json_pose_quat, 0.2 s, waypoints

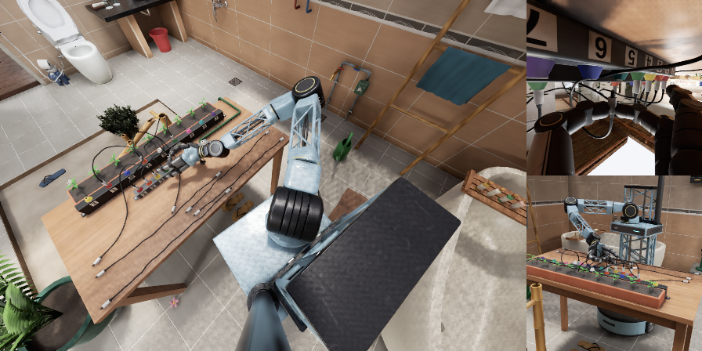R 700 224 94, 59 77 -23, -79 61 0, 6, tips 0 -18 158, 30 95 176, 0 11 158, -30 95 176. Base. Camera -8 163 831, 39 -30 -87, -61 -79 0
{"arm": {"position": [0.700, 0.224, 0.094], "rotation": [0.556, -0.348, 0.704, 0.273], "gripper": 0.006, "thumb": [0.000, -0.018, 0.158], "index": [0.030, 0.095, 0.176], "middle": [0.000, 0.011, 0.158], "ring": [-0.030, 0.095, 0.176]}, "base": [0.000, 0.000, 0.000]}

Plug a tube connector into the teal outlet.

{"arm": {"position": [0.697, 0.228, 0.091], "gripper": 0.000, "thumb": [0.000, 0.005, 0.141], "middle": [0.000, -0.022, 0.132]}}
